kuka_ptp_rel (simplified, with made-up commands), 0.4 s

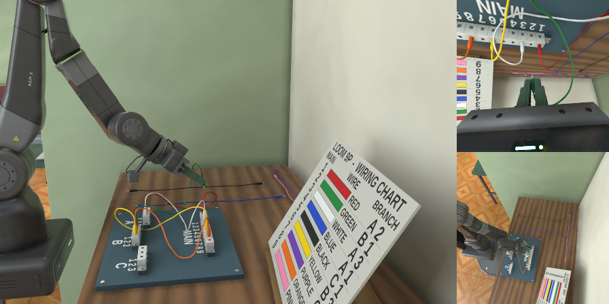R joints -6 23 126 -19 -19 11, 512 8 140, 73 18 -66, -26 97 -2, 7. Torso joints 398. Base. Camera 428 -1018 479, 15 96 -25, 99 -16 -1

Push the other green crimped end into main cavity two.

PTP_REL {A1 -0.33, A2 8.13, A3 -1.68, A4 1.67, A5 0.17, A6 -1.16}
GRIP(0.2)
